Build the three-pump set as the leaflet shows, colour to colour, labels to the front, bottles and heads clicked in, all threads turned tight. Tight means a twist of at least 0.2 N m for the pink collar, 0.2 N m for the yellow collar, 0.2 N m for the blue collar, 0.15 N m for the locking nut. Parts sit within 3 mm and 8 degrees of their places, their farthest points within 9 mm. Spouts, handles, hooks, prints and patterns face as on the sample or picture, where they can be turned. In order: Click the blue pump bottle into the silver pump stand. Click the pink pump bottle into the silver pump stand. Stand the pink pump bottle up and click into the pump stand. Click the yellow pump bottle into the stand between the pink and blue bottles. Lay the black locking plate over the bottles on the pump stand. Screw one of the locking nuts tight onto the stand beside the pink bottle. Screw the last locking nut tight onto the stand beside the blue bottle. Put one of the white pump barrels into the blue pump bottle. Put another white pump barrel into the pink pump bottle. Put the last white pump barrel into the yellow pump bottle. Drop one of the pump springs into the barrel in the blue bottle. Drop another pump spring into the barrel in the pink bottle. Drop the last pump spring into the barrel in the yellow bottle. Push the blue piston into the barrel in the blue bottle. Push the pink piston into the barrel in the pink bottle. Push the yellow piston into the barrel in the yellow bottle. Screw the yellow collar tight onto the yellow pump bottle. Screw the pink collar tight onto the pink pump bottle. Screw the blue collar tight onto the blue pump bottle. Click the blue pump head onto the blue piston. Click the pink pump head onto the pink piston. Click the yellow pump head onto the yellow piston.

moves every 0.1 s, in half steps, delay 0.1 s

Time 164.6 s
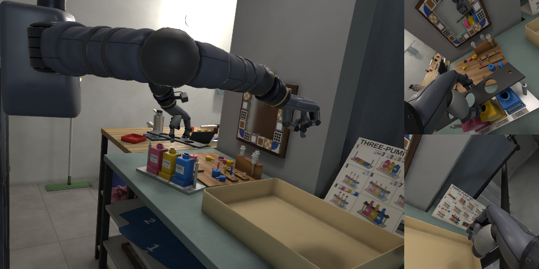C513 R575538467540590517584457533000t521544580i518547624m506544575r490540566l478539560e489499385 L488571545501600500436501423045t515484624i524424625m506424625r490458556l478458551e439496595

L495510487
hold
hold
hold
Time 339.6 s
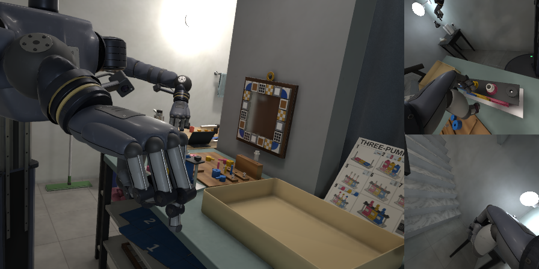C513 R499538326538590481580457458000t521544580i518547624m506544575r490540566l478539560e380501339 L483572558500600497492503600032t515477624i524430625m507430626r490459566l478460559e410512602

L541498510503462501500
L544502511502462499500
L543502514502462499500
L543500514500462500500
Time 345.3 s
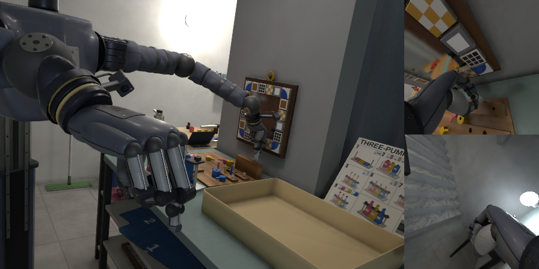C513 R499538326538590481580457458000t521544580i518547624m506544575r490540566l478539560e380501339 L570582582500600500445500416013t515468624i523441625m506440625r490460564l479461557e483505581

L497418499t500493499i500504499m500505498l500499498e482486516
L488408495500508500500t500492498m500506498r500499497l500499498
L477412490500518500500t500490497i499505498m499507497l500499498
L463436485500528500500t500489497i499505498m499508497r500499497l500499498
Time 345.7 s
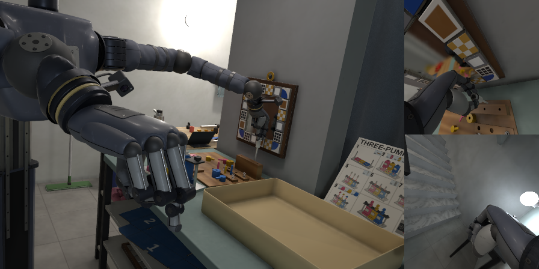C513 R499538326538590481580457458000t521544580i518547624m506544575r490540566l478539560e380500339 L569566582500600500443500417012t515468624i524442625m507440626r490459561l479460555e478502585

L456462480498534501500
L456478480498538501500r500499498l500499498
L460484480500538500500
L460488480500538500500
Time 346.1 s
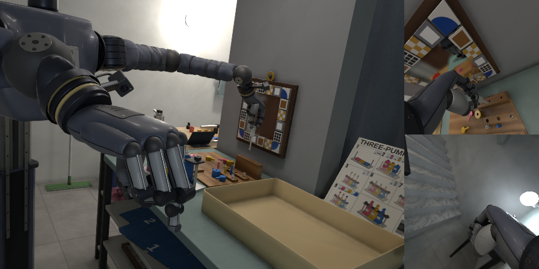C513 R499538326538590481580457458000t521544580i518547624m506544575r490540566l478539560e380500339 L560556578500600500425500433011t515468624i524442625m506440626r490458558l478459552e467504593

L460490480498538501500i499504499r499499499e448522521
L459492481498538501500e448524521
L459492481500538500500e453514518
L457494482500538500500e456510514
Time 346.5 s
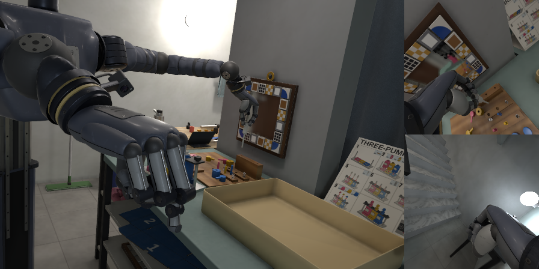C513 R499538326538590481580457458000t521544580i518547624m506544575r490540566l478539560e380500339 L552553574500600500410500457011t515468624i523442625m506440626r490457557l478458551e456508598

L459494481500538500500e456514512
L460494480498538501500e454516511
L459496481498538501500
L458498484500538500500
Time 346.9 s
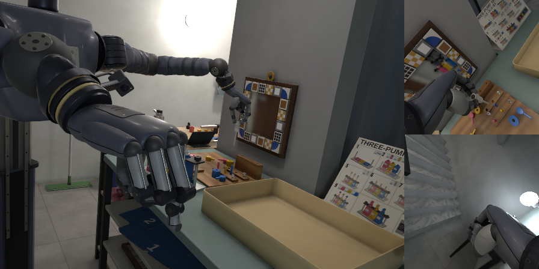C513 R499538326538590481580457458000t521544580i518547624m506544575r490540566l478539560e380500339 L543552570500600500401500485011t515468624i523442625m506440626r490457556l478458551e445510601

L459496481500538500500
L459496481500536500500
L459496481500536500500
L459496481499538503500
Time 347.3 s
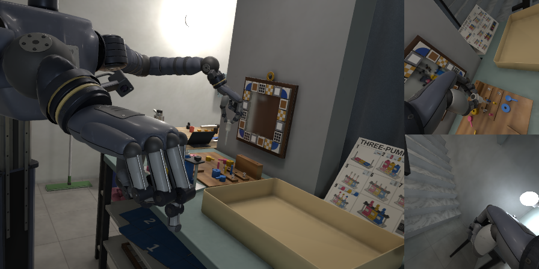C513 R499538326538590481580457458000t521544580i518547624m506544575r490540566l478539560e380500339 L534551566501600500401501513011t515468624i523442625m506440626r490457556l478458551e437512602

L459496481498538501500e473516500
L459496481500538500500e475518500
L459496481500538500500
L459496481500538500500
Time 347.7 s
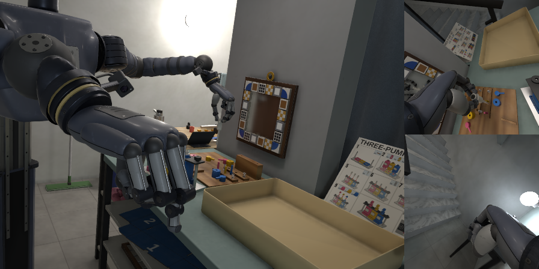C513 R499539326538590481580457458000t521544580i518547624m506544575r490540566l478539560e380501339 L524551562500600500408500540011t515468624i523442625m506440626r490457556l478458551e430515603

L457498482498538501500
L459496481499538503500
L459496481500538500500e487512498
L459496481500538500500e487514498
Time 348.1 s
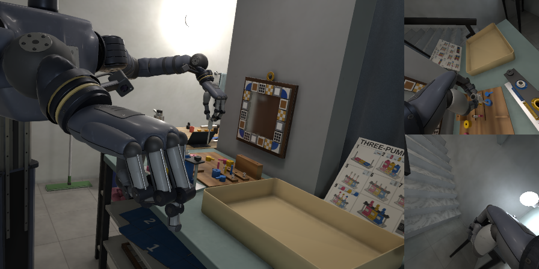C513 R499538326538590481580457458000t521544580i518547624m506544575r490540566l478539560e380501339 L515550557500600500424500564011t515468624i523442625m506440626r490457556l478458551e426516603

L459498481500538500500e492510497
L459498481501538502500e493508499
L459496481501538502500
L459496481498538501500
